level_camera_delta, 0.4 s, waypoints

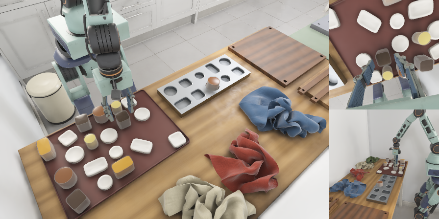R -139 585 454, 0 100 0, -86 0 -51, 61. Base. Camera 669, 2 78 62, 100 -2 0

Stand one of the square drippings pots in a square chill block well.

R502531503501500500495
